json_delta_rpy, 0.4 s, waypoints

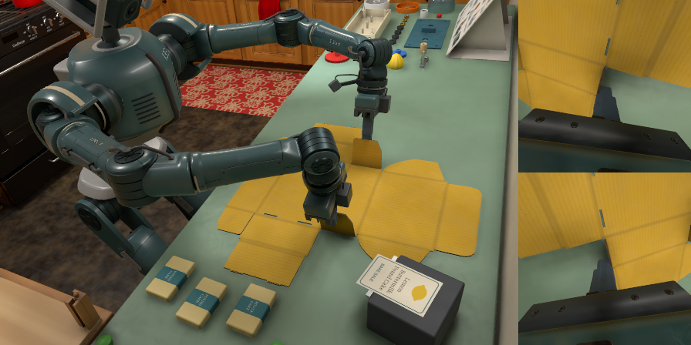R 606 -145 62, 0 26 -97, -1 97 26, 0. L 603 139 62, 1 -27 -96, -1 96 -27, 0. Base. Camera 817 -742 675, -41 68 -61, 90 43 -12

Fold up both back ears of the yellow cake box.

{"right": {"position": {"x": 0.6, "y": 47.7, "z": -16.8}, "rotation": {"roll": 0.1, "pitch": 0.0, "yaw": 0.0}}, "left": {"position": {"x": -0.1, "y": -47.1, "z": -17.0}}, "base": {"forward": -0.2, "left": 0.2, "turn_left": 0.0}}
